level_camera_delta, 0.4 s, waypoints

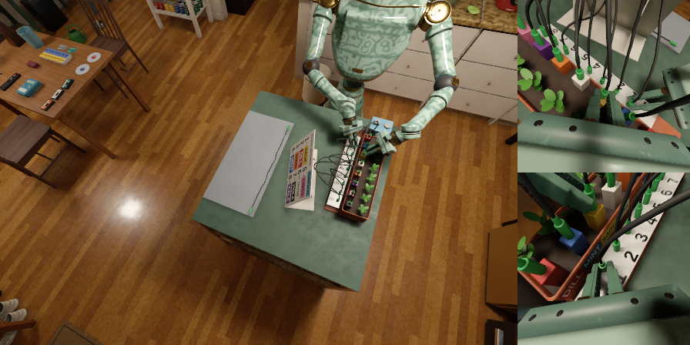R 415 1154 679, 23 69 -68, -95 1 -31, 13. L 445 1090 596, -70 70 -9, -12 0 99, 12. Base. Camera 2093, -8 90 42, 100 9 0

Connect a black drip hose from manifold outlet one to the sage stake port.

R500501501502500500515 L500500500500500500515 B500500500
